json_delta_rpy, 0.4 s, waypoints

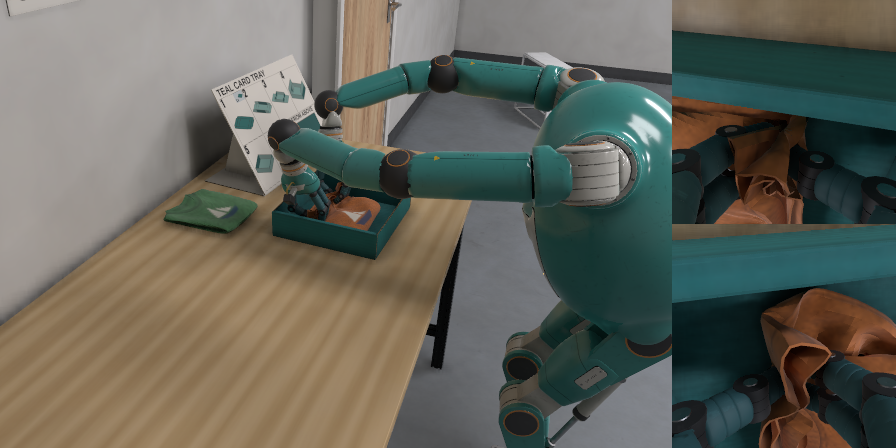R 616 -64 826, -17 26 -95, -98 8 20, 0, tips 0 -4 141, 12 7 144, -12 9 145. L 627 75 831, -21 -22 -95, 98 -8 -20, 0, tips 0 4 140, 12 -13 146, -12 -11 145. Base. Camera 213 1318 1548, 24 -84 -48, -96 -29 3

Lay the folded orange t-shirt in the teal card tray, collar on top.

{"right": {"position": {"x": 5.2, "y": -0.7, "z": 1.8}, "rotation": {"roll": -0.4, "pitch": -5.8, "yaw": 0.1}, "grip": 0.07, "thumb": {"thumb_x": 0.0, "thumb_y": -12.5, "thumb_z": 4.4}, "index": {"index_x": 0.0, "index_y": 8.3, "index_z": 2.4}, "middle": {"middle_x": 0.0, "middle_y": 6.2, "middle_z": 1.3}}, "left": {"position": {"x": 5.2, "y": 0.0, "z": 1.0}, "rotation": {"roll": -0.7, "pitch": -6.0, "yaw": 0.0}, "grip": 0.07, "thumb": {"thumb_x": 0.0, "thumb_y": 13.5, "thumb_z": 5.4}, "index": {"index_x": 0.0, "index_y": -3.0, "index_z": 0.1}, "middle": {"middle_x": 0.0, "middle_y": -4.2, "middle_z": 1.2}}, "base": {"forward": 0.3, "left": -0.1, "turn_left": 0.0}}
